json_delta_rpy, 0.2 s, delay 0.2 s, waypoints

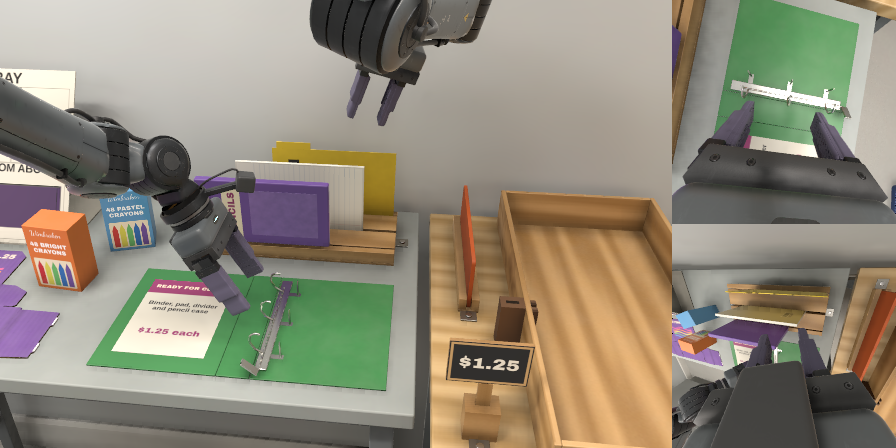R 458 -218 1017, 13 31 -94, 7 -95 -30, 40. L 240 -33 843, -7 -49 -87, -99 12 1, 80. Base. Camera -509 -149 1386, 86 -2 -51, -2 -100 0

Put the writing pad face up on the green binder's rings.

{"right": {"position": {"x": 0.4, "y": 20.0, "z": -10.0}, "rotation": {"roll": -1.3, "pitch": -6.7, "yaw": 20.5}}, "left": {"position": {"x": -2.0, "y": 0.0, "z": -2.0}, "rotation": {"roll": -0.3, "pitch": -0.3, "yaw": -1.0}}, "base": {"forward": 0.1, "left": -0.6, "turn_left": 0.0}}
